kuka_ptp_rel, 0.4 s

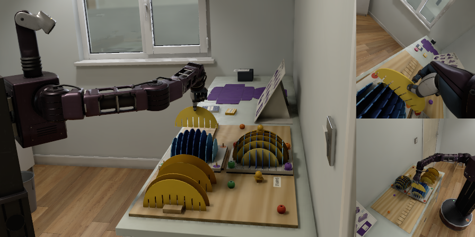R joints 89 28 -81 60 96 -58 -18, 656 -82 216, 3 4 -100, 68 73 5, 0, tips 18 33 104, 17 44 105, 5 33 54, -8 32 49, -18 32 46. Torso joints 692. Base. Camera -277 -1426 683, 51 81 -30, 84 -54 -6

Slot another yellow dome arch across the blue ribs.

PTP_REL {A1 -0.94, A2 -0.73, A3 0.31, A4 -1.49, A5 0.45, A6 -0.49, A7 -3.20}
